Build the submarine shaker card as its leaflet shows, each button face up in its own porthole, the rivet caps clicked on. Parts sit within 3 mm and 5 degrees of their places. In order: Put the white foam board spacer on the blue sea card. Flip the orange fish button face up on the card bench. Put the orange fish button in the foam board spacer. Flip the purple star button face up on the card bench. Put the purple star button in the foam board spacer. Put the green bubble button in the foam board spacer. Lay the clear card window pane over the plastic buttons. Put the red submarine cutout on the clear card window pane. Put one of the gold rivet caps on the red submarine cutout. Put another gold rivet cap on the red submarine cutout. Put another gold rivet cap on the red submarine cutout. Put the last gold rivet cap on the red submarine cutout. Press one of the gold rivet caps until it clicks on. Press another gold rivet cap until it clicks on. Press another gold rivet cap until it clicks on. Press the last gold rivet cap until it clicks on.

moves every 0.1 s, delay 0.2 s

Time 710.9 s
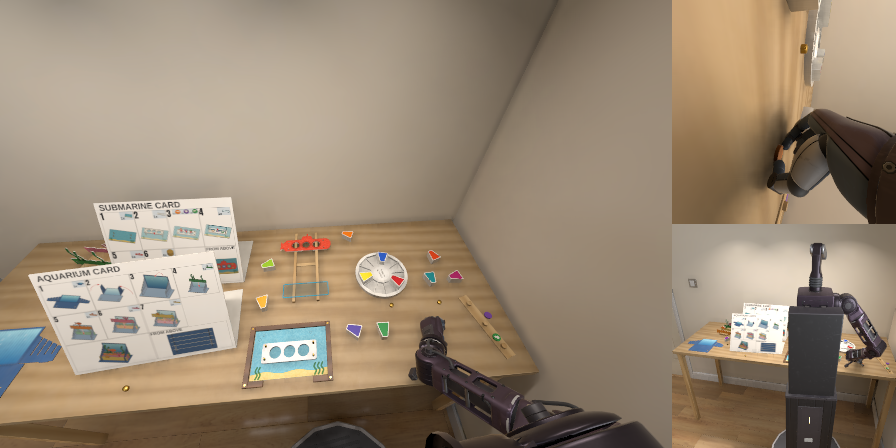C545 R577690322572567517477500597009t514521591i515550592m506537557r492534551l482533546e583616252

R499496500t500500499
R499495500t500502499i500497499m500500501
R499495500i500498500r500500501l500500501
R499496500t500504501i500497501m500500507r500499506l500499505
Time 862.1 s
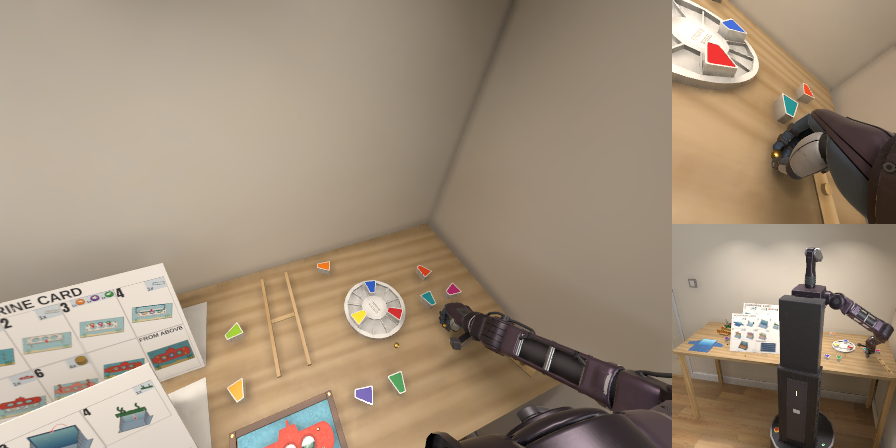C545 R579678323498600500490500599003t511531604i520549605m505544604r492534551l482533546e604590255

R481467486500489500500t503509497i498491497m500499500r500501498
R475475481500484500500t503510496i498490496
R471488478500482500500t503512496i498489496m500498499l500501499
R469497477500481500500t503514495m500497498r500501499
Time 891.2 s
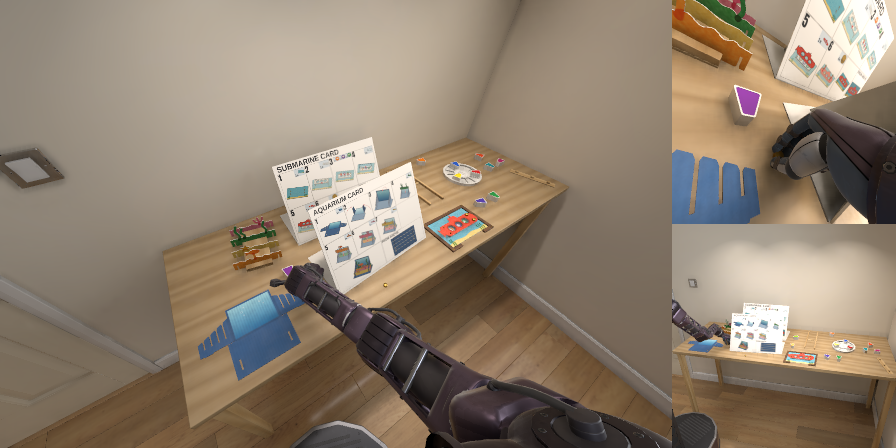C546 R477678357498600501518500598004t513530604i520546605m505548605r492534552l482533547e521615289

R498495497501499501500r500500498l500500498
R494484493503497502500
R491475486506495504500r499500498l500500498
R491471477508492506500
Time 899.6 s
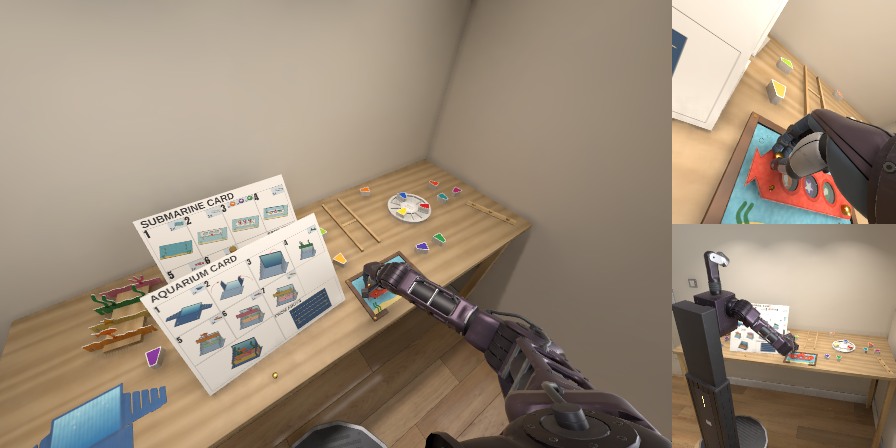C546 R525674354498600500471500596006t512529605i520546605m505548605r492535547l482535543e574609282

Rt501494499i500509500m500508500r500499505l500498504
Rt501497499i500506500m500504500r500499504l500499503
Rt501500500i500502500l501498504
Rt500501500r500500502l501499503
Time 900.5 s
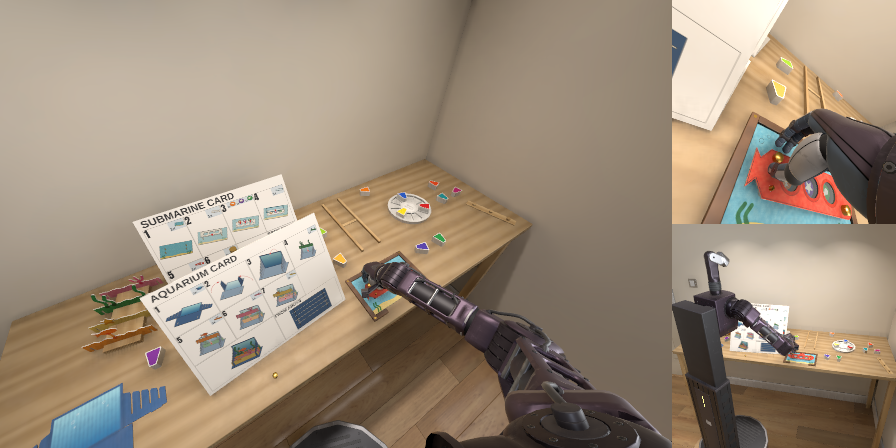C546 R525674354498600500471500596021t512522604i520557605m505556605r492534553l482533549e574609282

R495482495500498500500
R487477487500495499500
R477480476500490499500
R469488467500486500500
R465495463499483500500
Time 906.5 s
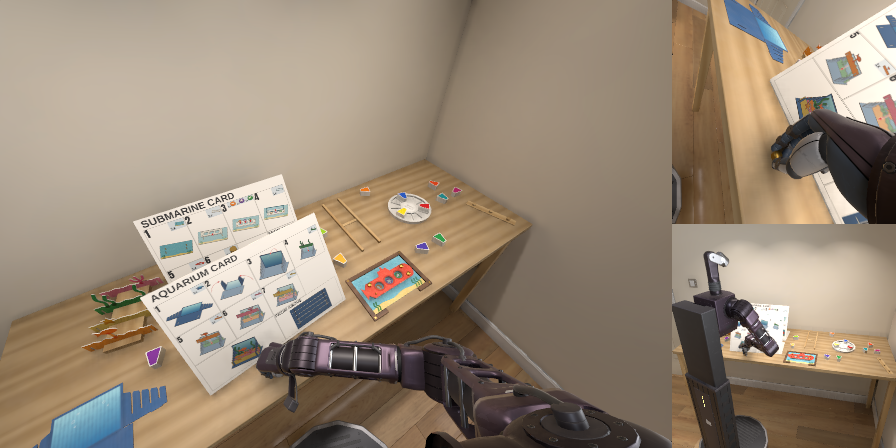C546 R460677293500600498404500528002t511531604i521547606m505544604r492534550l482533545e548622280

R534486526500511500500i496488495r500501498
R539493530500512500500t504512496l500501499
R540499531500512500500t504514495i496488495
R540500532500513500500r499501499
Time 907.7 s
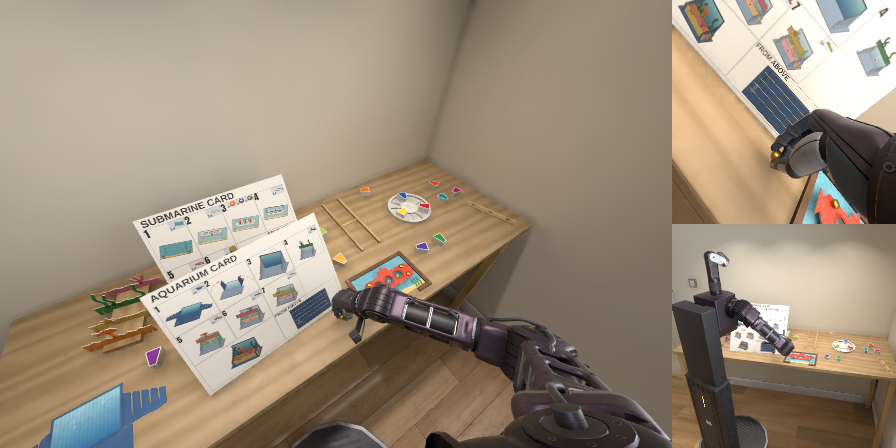C546 R506669328499600499429500570003t512530605i522547606m505543604r491535547l482535543e578608281

R539500530501512500500
R536502528501511500500
R530504524501508499500
R521506517500504499500i495486494r500501500
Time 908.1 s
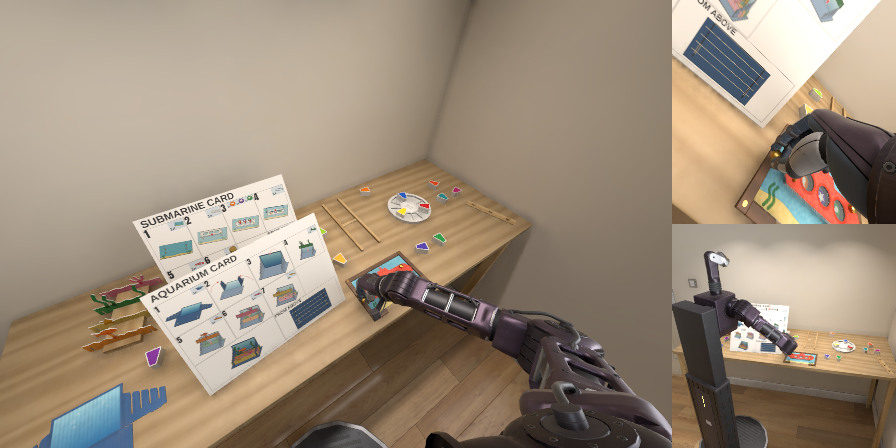C546 R522669341498600499442500582003t512530605i522547606m505543604r491535547l482535543e584603281

R512505509500502500500
R504502503i497488495
Rm500500501
R499500499
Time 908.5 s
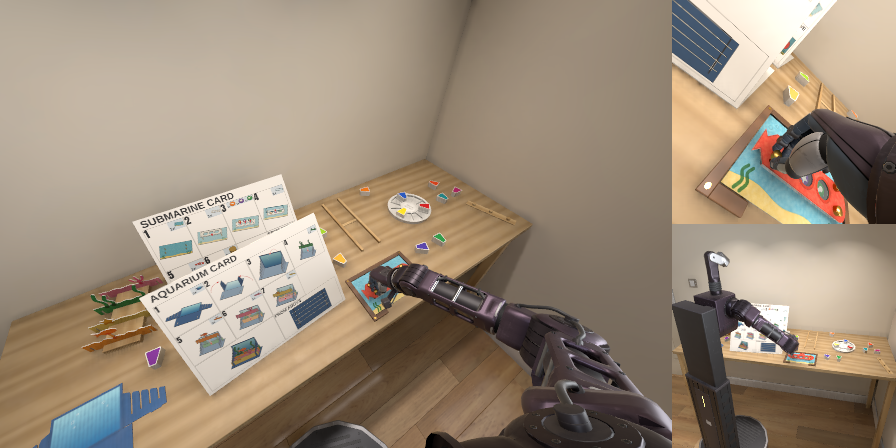C546 R530671347498600499448500585003t513529605i519548606m505543604r491536547l482535543e585601282

Rt503515495i496486494
Rm500498498
Rm500497498
Rt505515495i495486494
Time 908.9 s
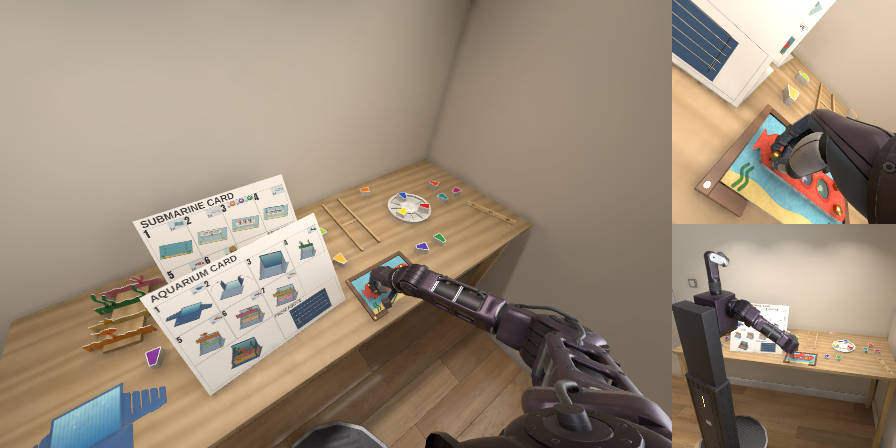C546 R530672347498600499447500585002t512530605i522546606m505544605r491536547l482535543e585601282

hold
Rt505516495
R500500499i494485494
R500501499
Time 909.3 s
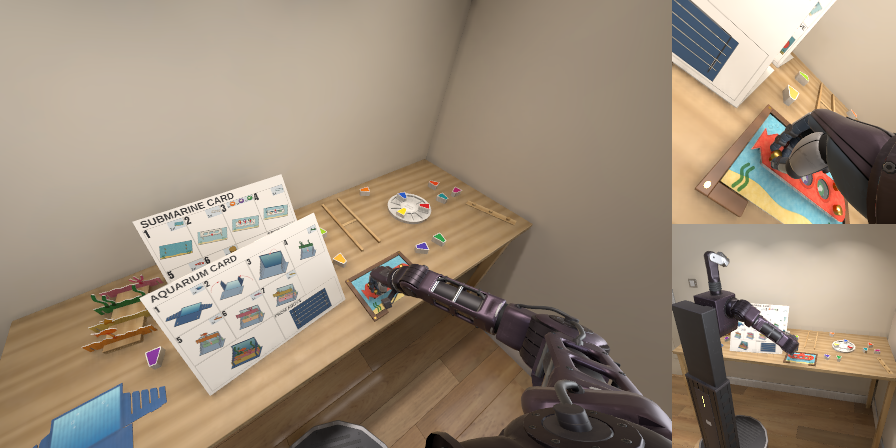C546 R530672347498600499447500585002t512531605i523546606m505544604r491536547l482535543e585601282

R500502499
R500503499
R500503499t503516494i494493497m499495497
R499503499
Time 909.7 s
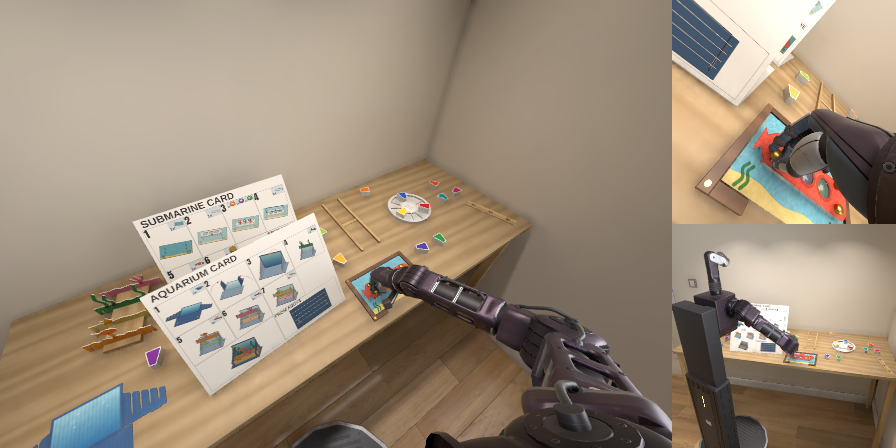C546 R531672347498600499447500585000t511532605i525544606m505544605r491536547l482535543e584601282

R499503499
R499502499t505513495i495488495m500497498
hold
R499502500i495488496m500499500
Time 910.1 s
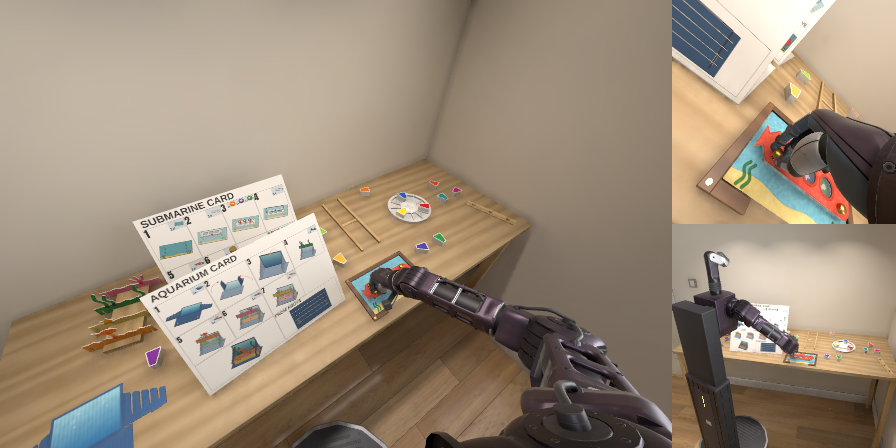C546 R531673347498600499447500585000t509535603i523548607m504541603r491536547l482535543e584602282

hold
hold
R499500500
hold
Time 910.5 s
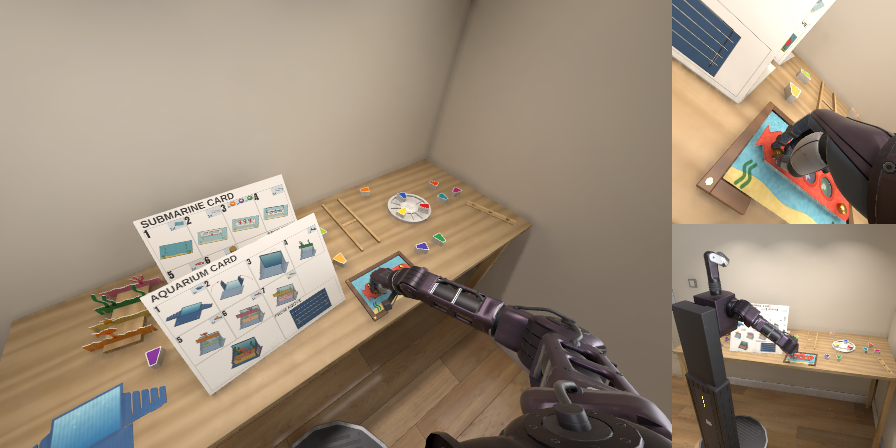C545 R531674347498600499447500585000t509535603i522550607m504541603r491536547l482535543e584602282

hold
hold
R499500500
hold
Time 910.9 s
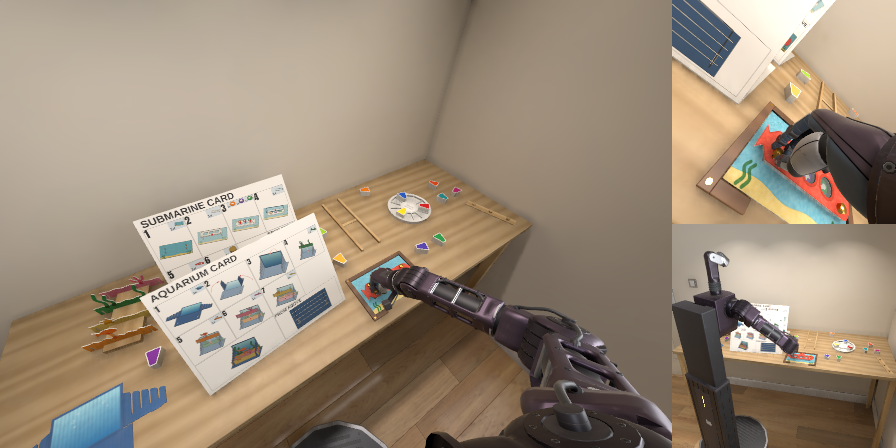C546 R531673347498600499447500585000t509535603i522550607m504540603r491536547l482535543e584602282

hold
Rt504510496
Rt503506497i497490497m500501500
Rt501500499i499497500m499502501
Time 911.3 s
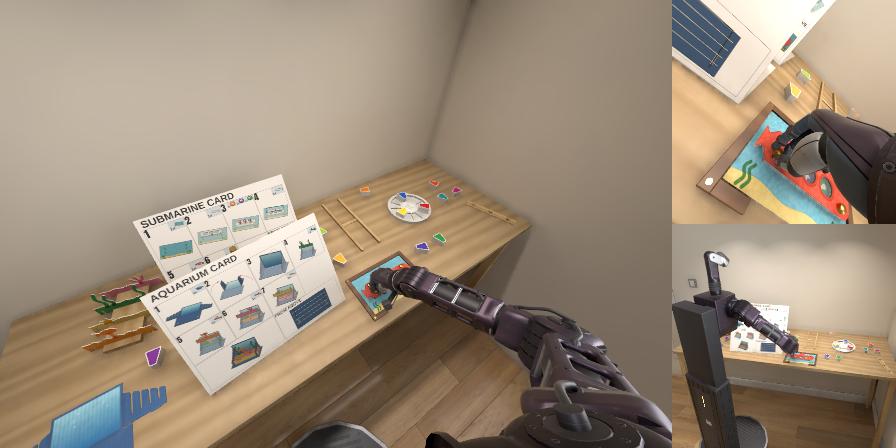C546 R531673347498600499447500585000t509535603i522550607m504540603r491536547l482535543e584602282

Rt501497500i500501500m499504501
Rt501494500i499503500m499506502
Rt501493500i499506499m499509501
Rt502489501i499512499m500515502r500500503l500498502
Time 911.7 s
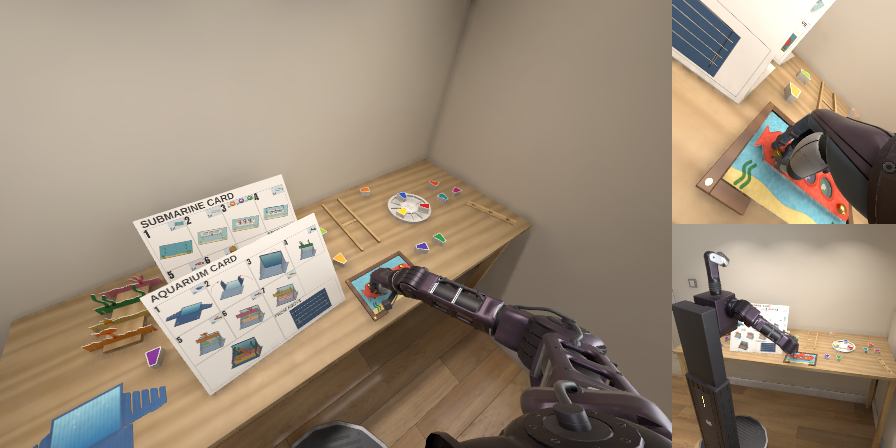C546 R531673347498600499447500585001t510533603i522552608m504542603r491536547l482535543e584602282

Rt502492501i499508497m500516502r500498505l500499504
Ri498502497m503513502r500499503l500499503
Ri498497497m503509501r500499504
Ri497495498m503505500r500499504l500500501
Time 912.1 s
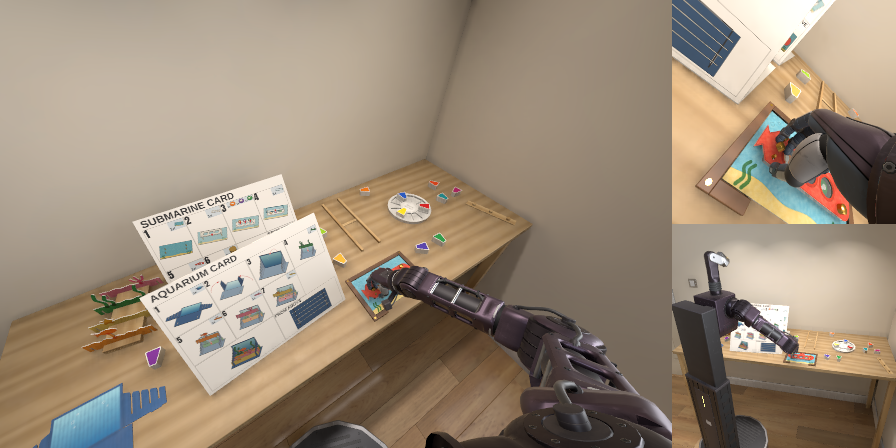C546 R531674347498600499447500585024t512523604i521563606m503557605r491535551l482533546e584602282

Ri499495500m501498500r500499503
Rt501500501i500497502m499495500l501500501
Rt500501501i501498502m499494500r500500501l501500501
Ri501498501l500500501
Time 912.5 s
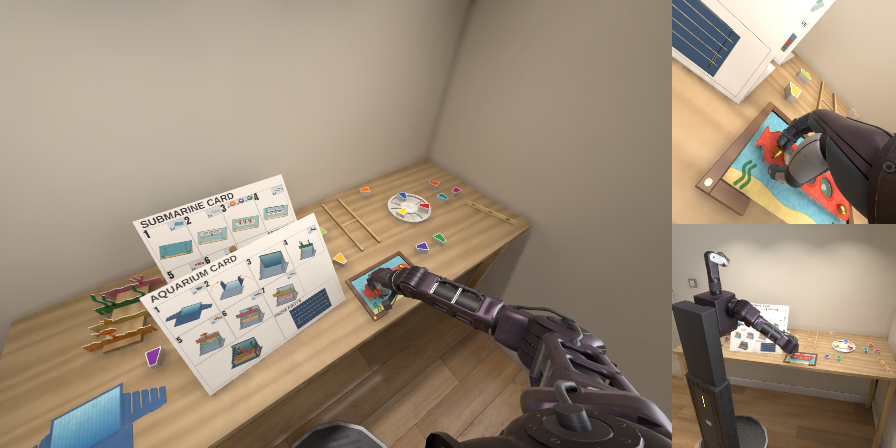C546 R531674347498600499447500585025t512522604i519558604m506561605r492534555l482533547e584602282

Rt500501500l500500501
Rl500500501
Rl500500501
Rl500500501
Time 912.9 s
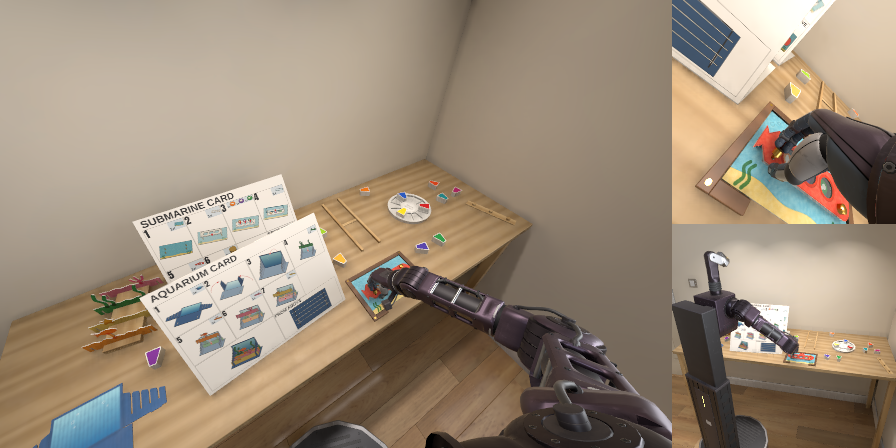C546 R531673347498600499447500585021t512523605i520556606m505556605r492534555l482533548e584602282

hold
Rl501500501
hold
R499499498
R499499496
hold
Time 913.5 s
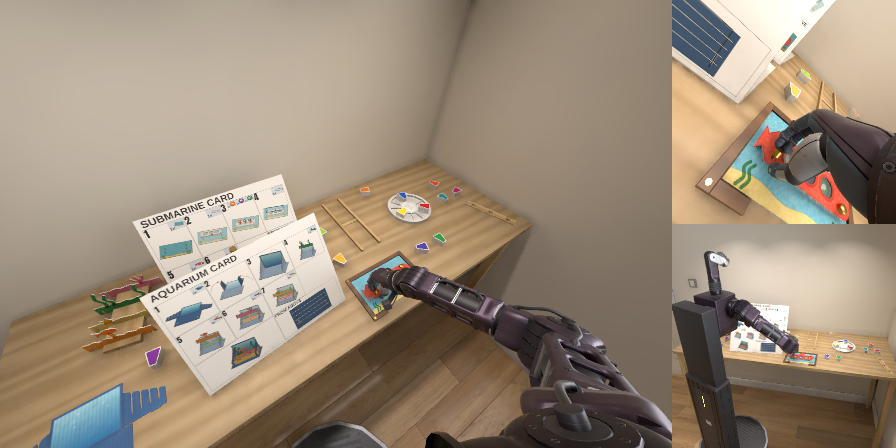C546 R531673347498600499447500585021t512523604i520556606m505556605r492534556l482533550e584602282

hold
hold
hold
R500499498
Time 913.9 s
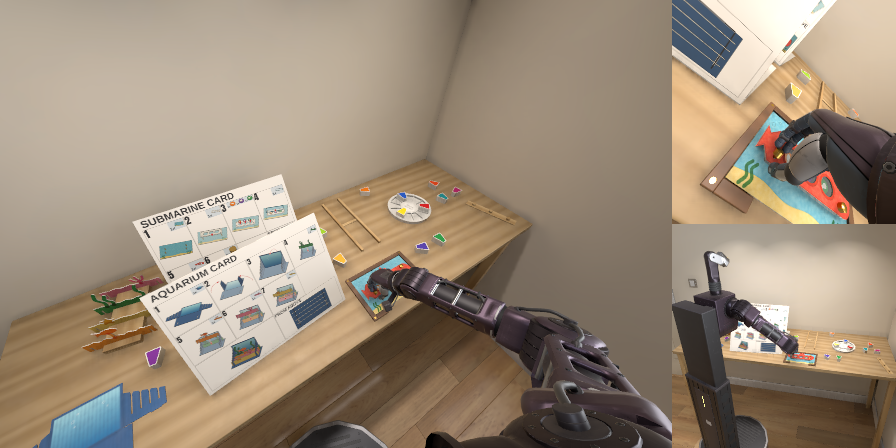C546 R531673346498600499447500585021t512523604i520556606m505556605r492534556l482533550e584602281

R500499497
R500499497
hold
hold
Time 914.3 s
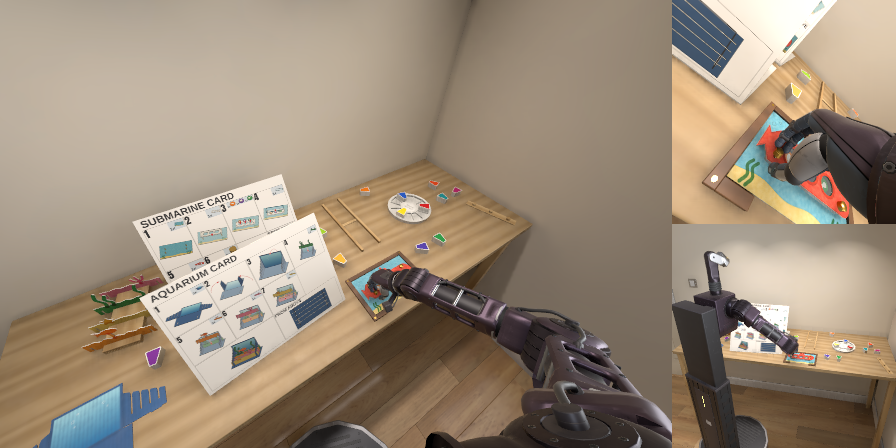C546 R531673346498600499447500585021t512523604i520556606m505556605r492534556l482533550e585602281

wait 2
R500499500
R501499499
R501499499
hold
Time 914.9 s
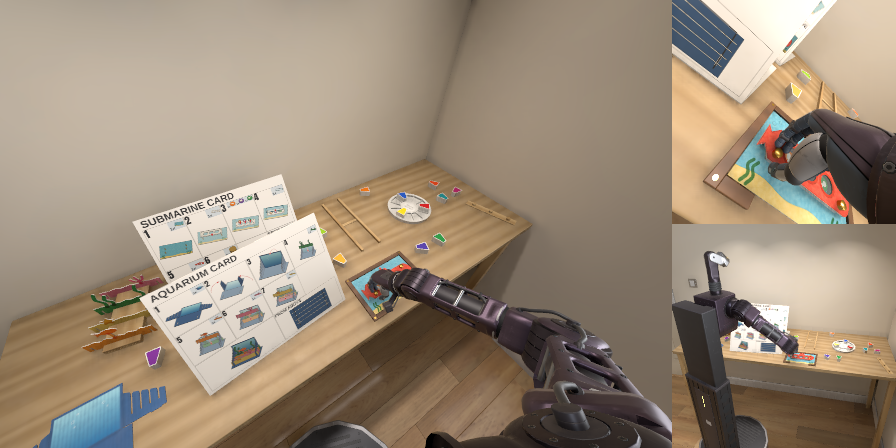C546 R531673345498600499447500585021t512523604i520556606m505556605r492534556l482533550e585602281

hold
hold
hold
hold
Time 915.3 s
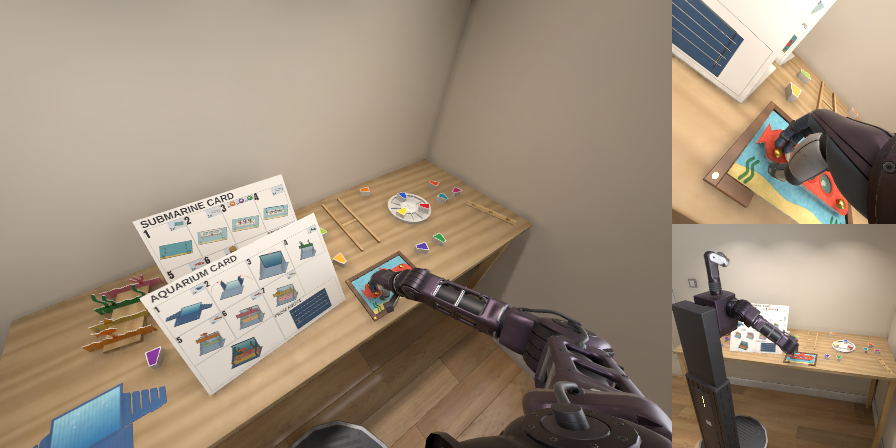C546 R532673345498600499447500585021t512523604i520556606m505556605r492534556l482533550e585602281

R499491499502500501500
R500484499504500503500
R500486499508501507500
R500493499512501510500
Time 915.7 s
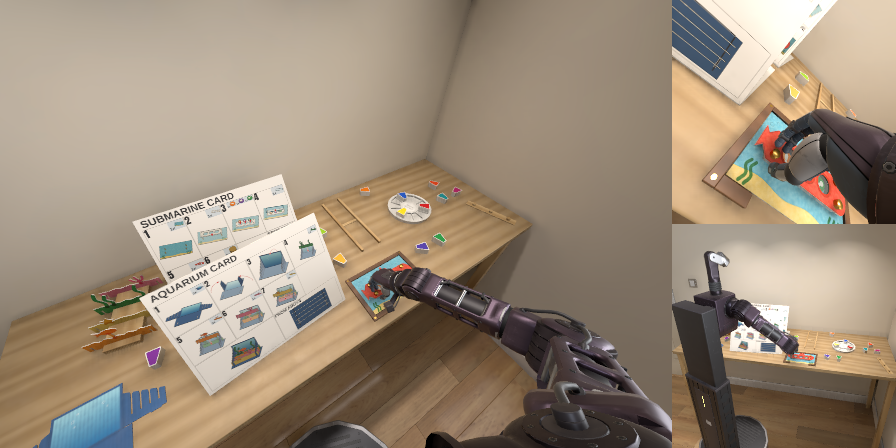C546 R532671345497600501447498585021t512523604i520556606m505556605r492534556l482533550e586601280

R500497499515501511500
R500498498515501511500
R500498498515501512500
R500498499515501512500
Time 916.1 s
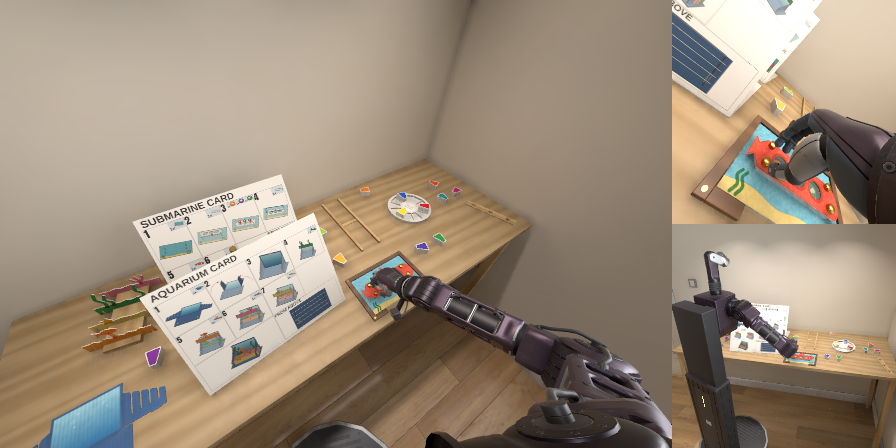C546 R531668346484597518450476583021t512523604i520556606m505556605r492534556l482533550e589603273

R500499499514501511500
R500499499513501510500
R500499499510501508500
R499499500507501505500
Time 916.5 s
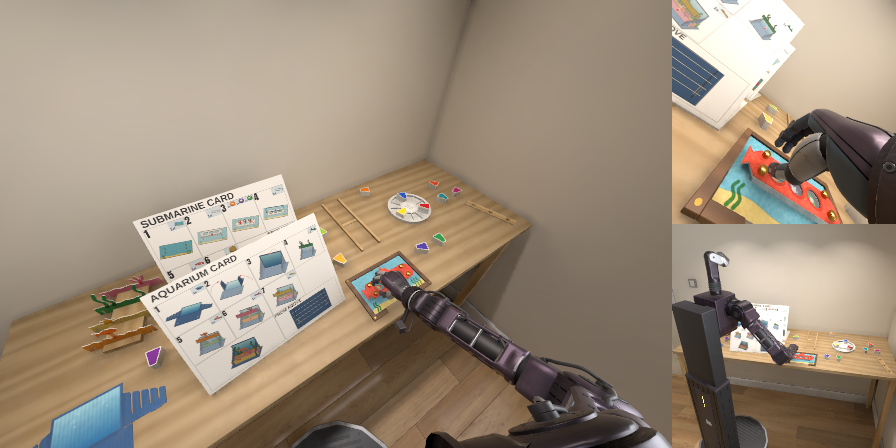C546 R531667346469587537457452577021t512523604i520556606m505556605r492534556l482533550e587609263

R499500500504500502500
hold
hold
hold
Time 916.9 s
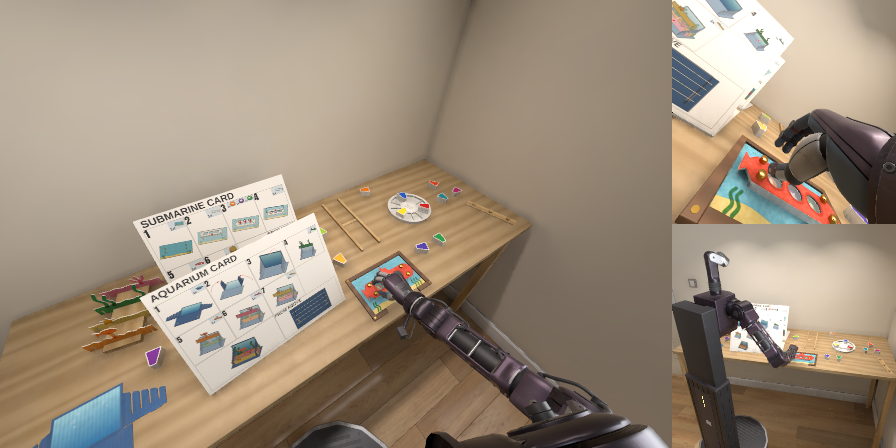C546 R531666346464582545461443572021t512523604i520556606m505556605r492534556l482533550e584613259

Rt504501500i500504500m500501500
Rt523511498i501521500m500510503r500499504l500500501
Rt539527488i502539495m500536502r499508529l500499511
Rt538542474i502553481m499559489r495543545l494517533
Rt517549464i501539480m498556480r494580525l484552532
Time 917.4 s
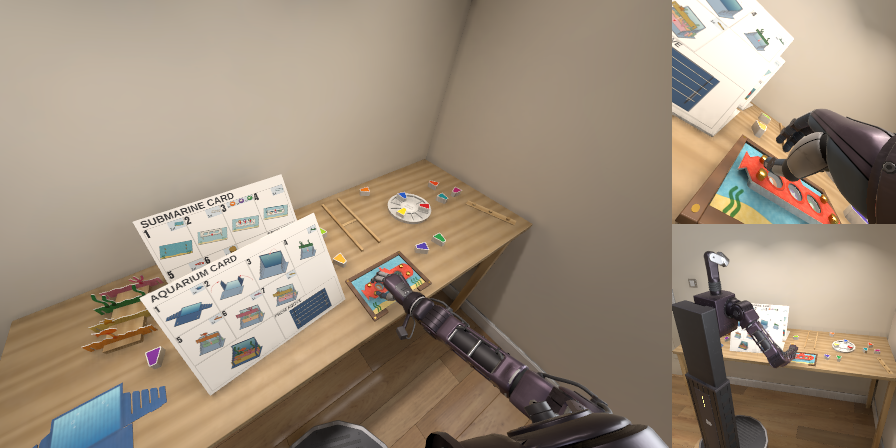C546 R531666346464582545461443572025t527528604i521569606m505563607r492533559l482533551e584613259

Rt496541467i500522484m498532482r495574500l483568508
Rt488524481m499512491l488550490
Rt493508494i499500501m500501498r500511492l496520488
Rt497495505i494481515m500481512r501495503l499503497
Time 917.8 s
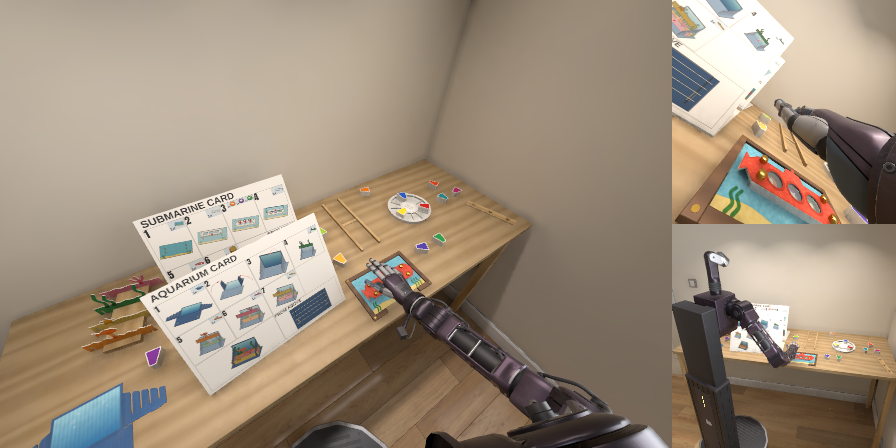C546 R531666346464582545461443572026t554582565i522616586m503624591r485610592l466590582e584613259

Rt495482511i491454523m500441513r502465513l502483510
Rt487471510i494435516m501419485r504429497l510452509
Rt477464502i498444505m502437461r505430467l515437483
Rt476468495i501467497m502472462r505458459l512454468
